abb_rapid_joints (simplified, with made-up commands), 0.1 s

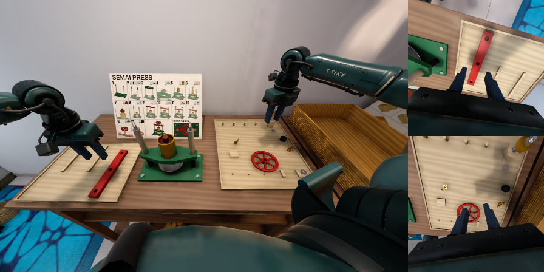R joints 128 79 -123 98 -83 94 21, 406 -463 157, -1 0 -100, -7 -100 0, 35. L joints 102 38 -102 92 -83 82 29, 509 172 125, 5 -3 -100, 40 92 -1, 42. Torso joints 292. Base. Head -24 42. Camera 106 -34 466, 68 -30 -67, -41 -91 0
T_ROB_R: MoveAbsJ [127.9,79.1,-122.9,97.8,-82.8,94.3,20.7], v10, fine, tool0;
T_ROB_R: g_MoveTo 34.5;
T_ROB_L: MoveAbsJ [101.5,38.0,-101.5,92.3,-82.5,82.2,29.4], v10, fine, tool0;
T_ROB_L: g_MoveTo 41.7;
Set_torso [291.5];
Set_base [0.0,0.0,0.0];
Set_head [-23.9,42.0];

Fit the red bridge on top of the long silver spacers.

T_ROB_R: MoveAbsJ [121.7,77.8,-123.1,88.1,-83.9,88.5,15.7], v400, fine, tool0;
T_ROB_L: MoveAbsJ [99.3,35.0,-101.7,87.7,-83.4,80.4,23.9], v200, fine, tool0;
Set_torso [290.5];
